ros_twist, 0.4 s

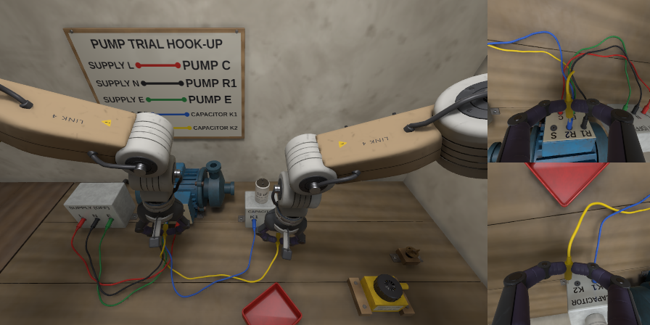R 405 -88 866, 13 5 -99, 17 98 7, 5, tips 0 -11 129, 0 10 130. L 405 196 903, 9 17 -98, -18 97 15, 5, tips 0 11 129, 0 -10 130. Base. Head 0 40. Camera 104 0 1392, 76 0 -65, 0 -100 0

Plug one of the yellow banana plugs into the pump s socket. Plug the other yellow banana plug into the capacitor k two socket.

right_twist: {linear: {x: 0.066, y: 0.027, z: -0.097}, angular: {x: 0.02, y: 0.01, z: 0.34}}
right_gripper: {position: 0.000}
right_thumb: {thumb_x: 0.000, thumb_y: 0.021, thumb_z: -0.015}
right_index: {index_x: 0.000, index_y: -0.025, index_z: -0.028}
left_twist: {linear: {x: 0.069, y: -0.037, z: -0.070}, angular: {x: 0.04, y: 0.02, z: -0.38}}
left_gripper: {position: 0.000}
left_thumb: {thumb_x: 0.000, thumb_y: -0.008, thumb_z: -0.008}
left_index: {index_x: 0.000, index_y: 0.008, index_z: -0.011}
cmd_vel: {linear: {x: 0.000, y: 0.000}, angular: {z: 0.000}}
head: {pan: 0.00, tilt: 0.00}
